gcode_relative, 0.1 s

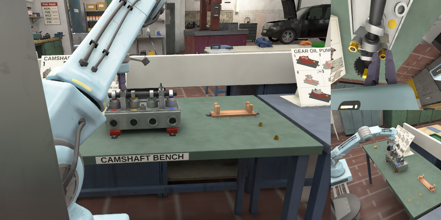R 658 -53 179, 0 0 -100, -87 -49 0, 12. Base. Camera -208 -170 395, 94 -4 -34, -5 -100 -2

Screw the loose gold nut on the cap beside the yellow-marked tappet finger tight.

G91 G1 X-0.7 Y0.8 Z0.0 A0.0 B0.0 C-10.7 S6.7
